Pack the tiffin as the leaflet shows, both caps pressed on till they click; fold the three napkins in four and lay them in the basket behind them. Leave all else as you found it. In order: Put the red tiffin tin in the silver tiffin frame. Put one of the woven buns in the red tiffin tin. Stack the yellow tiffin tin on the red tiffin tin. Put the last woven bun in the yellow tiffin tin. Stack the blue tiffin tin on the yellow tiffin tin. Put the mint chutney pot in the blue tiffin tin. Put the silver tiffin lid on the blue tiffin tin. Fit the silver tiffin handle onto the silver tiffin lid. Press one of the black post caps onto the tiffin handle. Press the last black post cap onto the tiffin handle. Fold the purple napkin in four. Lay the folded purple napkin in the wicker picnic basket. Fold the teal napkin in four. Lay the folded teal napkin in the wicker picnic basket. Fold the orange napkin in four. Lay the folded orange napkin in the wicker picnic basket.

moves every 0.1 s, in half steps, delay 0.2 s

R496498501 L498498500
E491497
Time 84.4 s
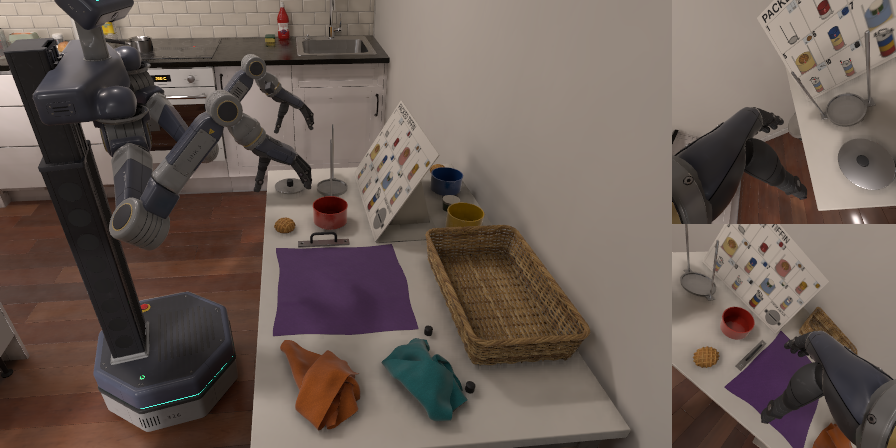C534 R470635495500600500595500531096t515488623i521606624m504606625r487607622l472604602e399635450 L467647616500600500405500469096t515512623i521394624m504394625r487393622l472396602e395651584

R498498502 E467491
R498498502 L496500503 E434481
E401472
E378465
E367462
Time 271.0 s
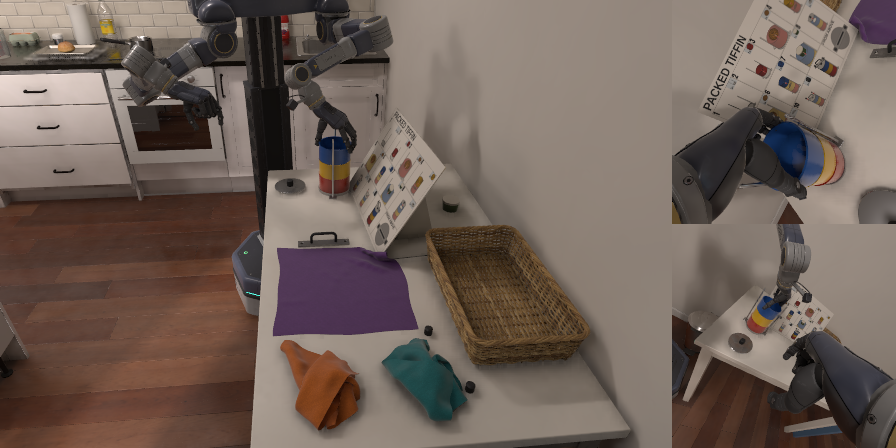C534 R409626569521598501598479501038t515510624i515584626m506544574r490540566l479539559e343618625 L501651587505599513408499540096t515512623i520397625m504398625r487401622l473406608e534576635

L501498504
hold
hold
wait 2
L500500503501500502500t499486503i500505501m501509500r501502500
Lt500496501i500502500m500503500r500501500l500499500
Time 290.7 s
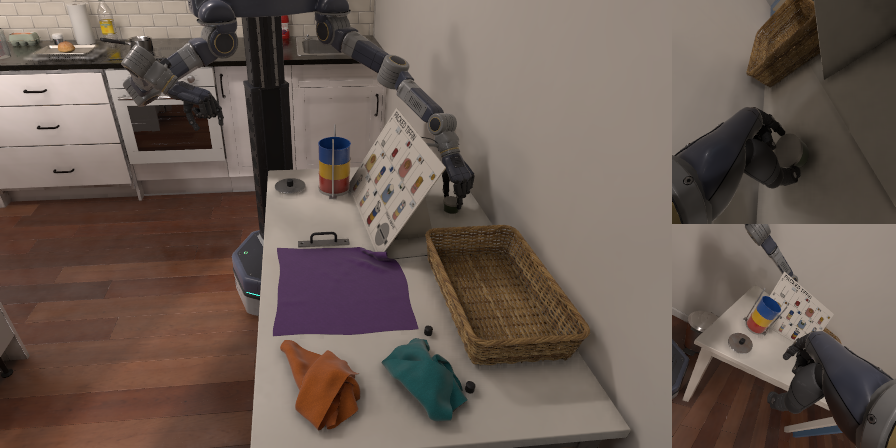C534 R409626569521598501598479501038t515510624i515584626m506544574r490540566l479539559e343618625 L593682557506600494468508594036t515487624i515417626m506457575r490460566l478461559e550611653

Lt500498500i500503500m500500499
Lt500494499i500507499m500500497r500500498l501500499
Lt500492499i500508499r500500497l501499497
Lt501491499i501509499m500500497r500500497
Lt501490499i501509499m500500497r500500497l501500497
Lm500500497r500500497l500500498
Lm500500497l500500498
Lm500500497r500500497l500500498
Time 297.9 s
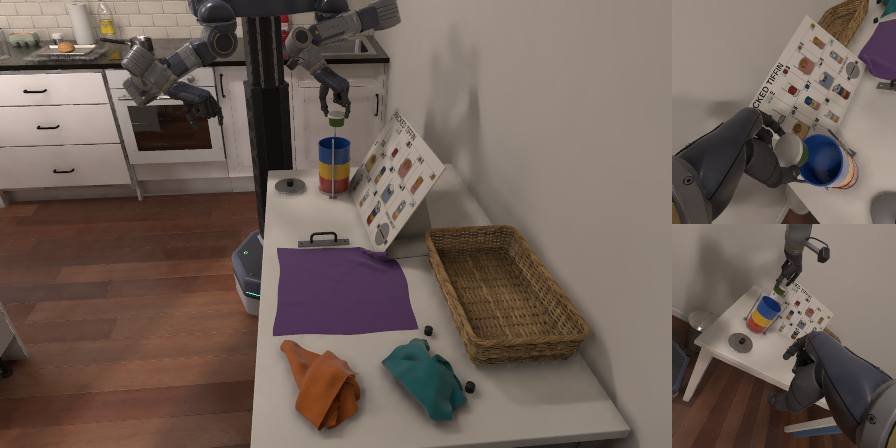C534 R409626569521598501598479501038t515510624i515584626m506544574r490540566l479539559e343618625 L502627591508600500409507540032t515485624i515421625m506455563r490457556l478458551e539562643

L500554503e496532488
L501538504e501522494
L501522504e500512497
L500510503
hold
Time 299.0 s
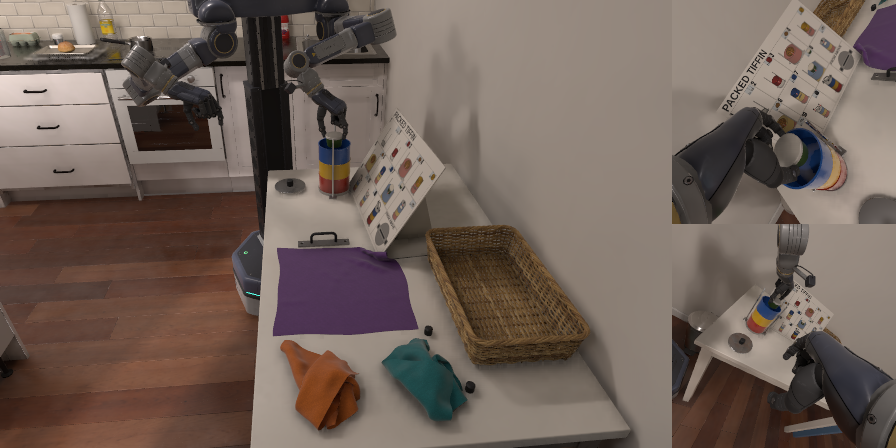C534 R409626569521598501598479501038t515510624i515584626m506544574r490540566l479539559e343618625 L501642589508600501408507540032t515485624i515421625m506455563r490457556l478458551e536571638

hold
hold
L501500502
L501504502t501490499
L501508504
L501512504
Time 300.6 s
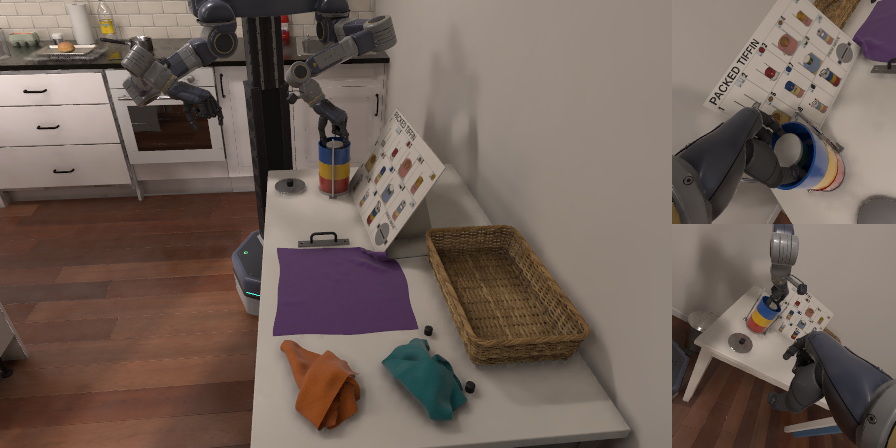C534 R409626569521598501598479501038t515510624i515584626m506544574r490540566l479539559e343618625 L501650589508600500408507540032t515485624i515421625m506455563r490457556l478458551e537576637

hold
Lt501495500i500504500
Lt499500500i500501500
Lt500502500i500499500
Lt500502500i500498500
hold
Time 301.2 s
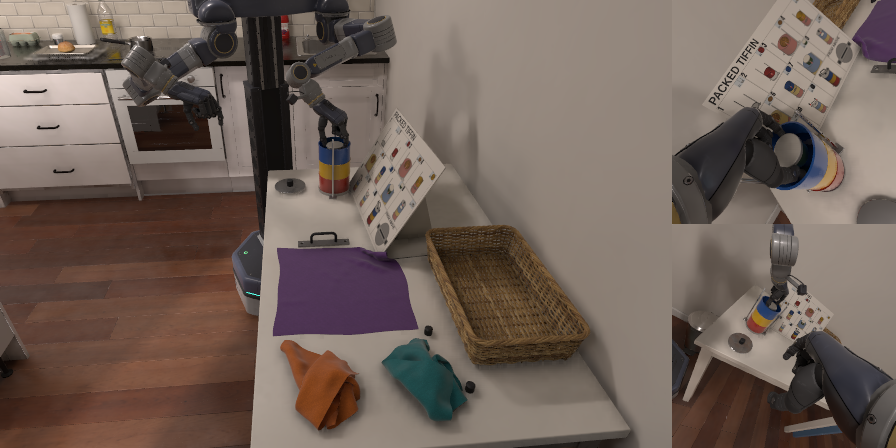C534 R409626569521598501598479501038t515510624i515584626m506544574r490540566l479539559e343618625 L501650589508600500408507540034t515487624i515420625m506455563r490457556l478458551e536577637

Lm500500501
Lm500501505r500501502l500501501
Lm500500506r500502506l501502505
Lm500500506r500502504l500502504
Lm500500506r500501506l501501506
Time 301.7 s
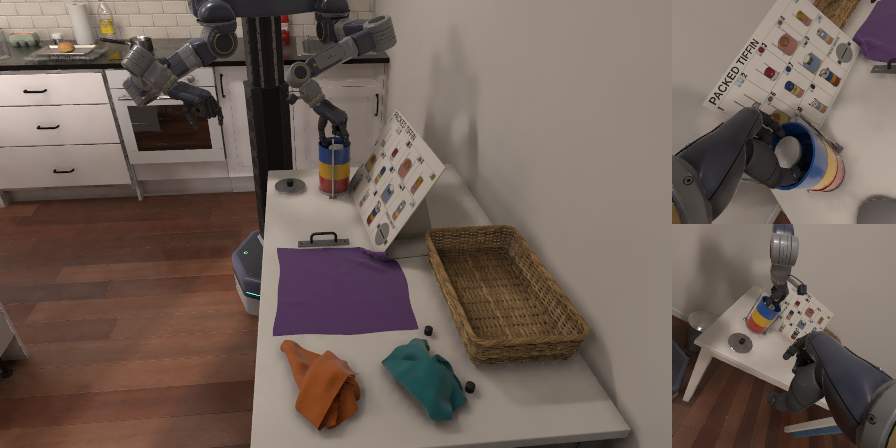C534 R409626569521598501598479501038t515510624i515584626m506544574r490540566l479539559e343618625 L501650589508600500408507540036t515488624i515418625m506456566r490458557l478459552e536577637

Lm500501505r500501505
R501494504 L501496504r500501505l501501504e496494498
R501486504e500486497 L501488504m500500502r500500502l500500502e496482498
R500474503e500474497 L501474502r500500501l500500501e496472498
R500460503e502464496 L501460502e499464498
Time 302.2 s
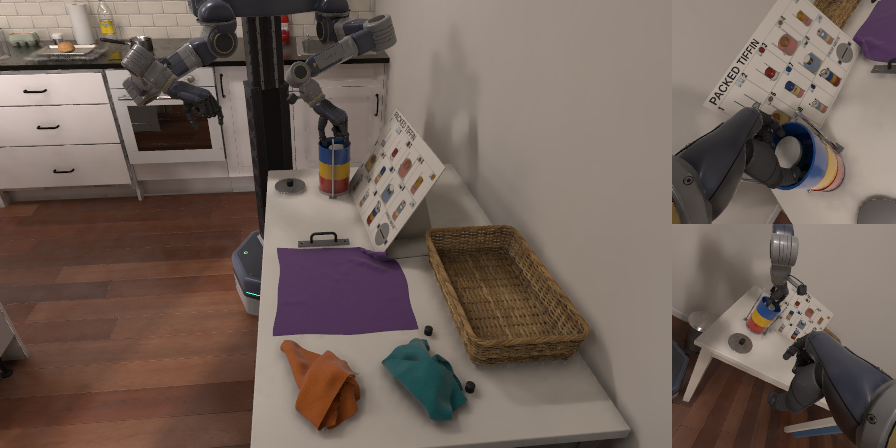C534 R409625569521598501598479501038t515510624i515584626m506544574r490540566l479539559e343617625 L501650589508600500408507539036t515488624i515418625m506457573r490460565l479461559e536576637

R503450503e501454494 L501450504e500458500
R503448503e501452494 L501448504e500456500
R501450504e501454494 L503450503e499456498
R500458503e502460499 L501458502e499460498
R501458502e502458499 L500460503e499462498
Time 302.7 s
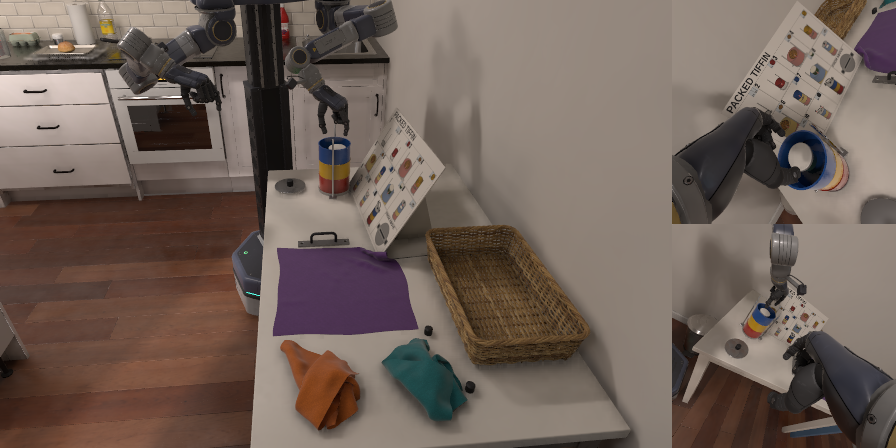C534 R409613569521598501598479501038t515510624i515584626m506544574r490540566l479539559e343607625 L501638589508600500408507540036t515488624i515418625m506456574r490460566l478461560e536565637

R503454503e500456497 L500456503e499458498
R501456504e500458497 L501456504e499458498
R501460504e502460499 L501460504e499462498
R501458504e502458499 L503458503e499460498
R503456503e500456497 L503456503e499458498
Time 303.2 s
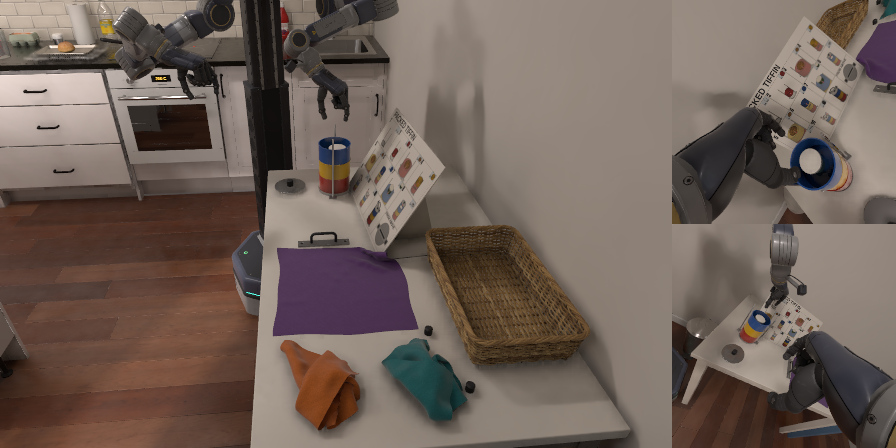C534 R409602569521598501598479501038t515510624i515584626m506544574r490540566l479539559e343596625 L501626589508600500408507540036t515488624i515418625m506456574r490460566l478461560e536554637

R501458502e500458497 L503458503e499460498
R500464503e502462499 L500466503e497464497
R501476504e503472503 L500478503e496472495
R501490504 L501490504
L503496503
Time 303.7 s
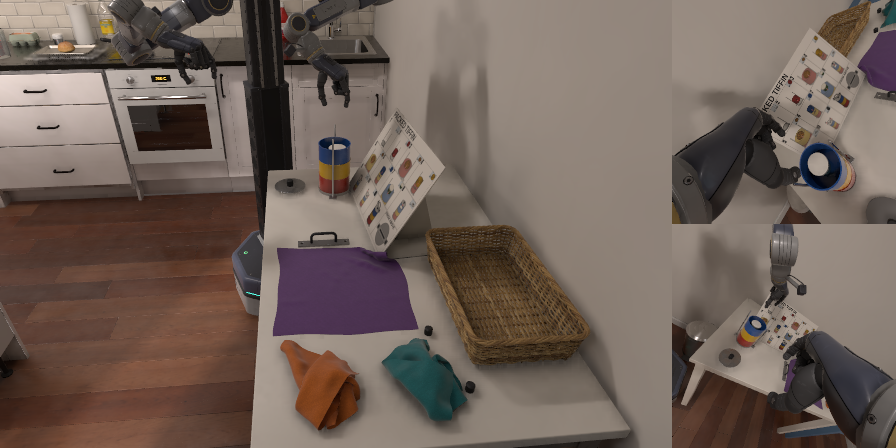C534 R409591569521598501598479501038t515510624i515584626m506544574r490540566l479539559e343584625 L501616589508600500408507539036t515488624i515418625m506456574r490460566l478461560e536543637

hold
hold
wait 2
Lt500503501i501496501m500500504r500500501
Lt500510501i502488501m499495522r500502512l501502505
Lt500518500i504485500m498472543r498488541l501500525
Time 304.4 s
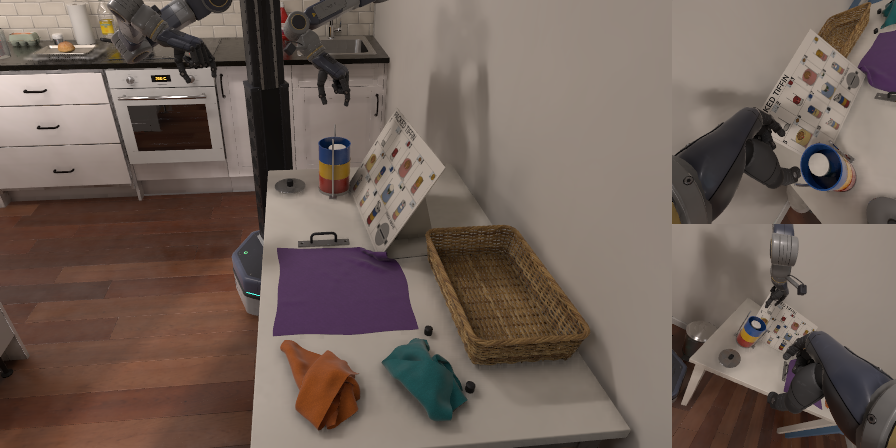C534 R409591569521598501598479501038t515510624i515584626m506544574r490540566l479539559e343583625 L501615589508600500408507539036t515488624i515418625m506456574r490460566l478461560e536541637

Lt500520498i505482498m498449544r496457553l497476546
Li504487498m499449527r497433539l492441539
Lm500467508r499452516l492438516
Lm500482500r502477500l496463497
Lr501490498l500486494
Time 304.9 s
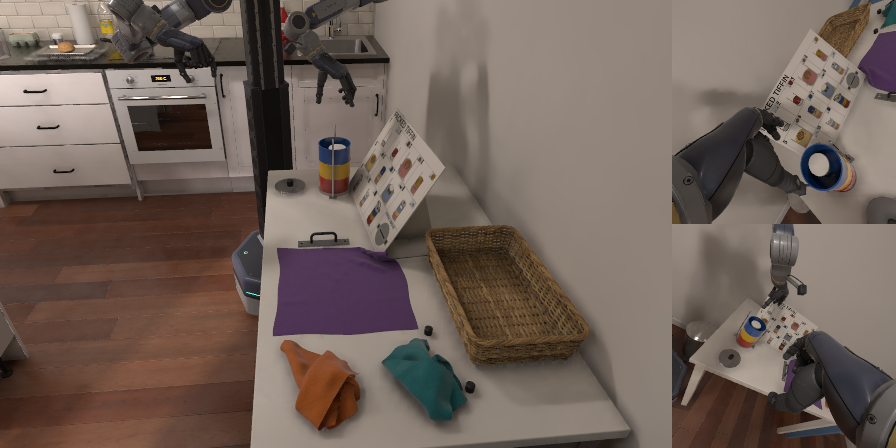C534 R409591569521598501598479501038t515510624i515584626m506544574r490540566l479539559e343583625 L501615589508600500408507540092t515510624i520396625m504411625r486422622l476438608e536541637

Ll500493496
hold
Li500499500m500501500r500499500
L505498503
L513496503t500498501i500502501m500503500r500503500l500499499
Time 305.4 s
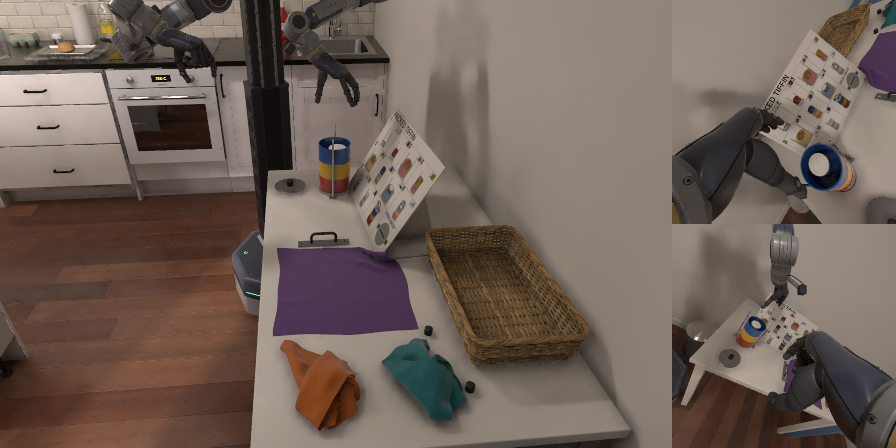C534 R409591569521598501598479501038t515510624i515584626m506544574r490540566l479539559e343583625 L501615589508600500408507540096t515512623i521395625m504394625r488393621l472399604e536541637

L524492501i500502501
L533488499t500497501i500504501m500504500r500504500l499500500
L541486500t500496501i500501500m500501500r500503500l499499500
L544486500t500492502i500503501m500503500r500505500l499500500
L547486501t500497500i500502500m500501500e526486523
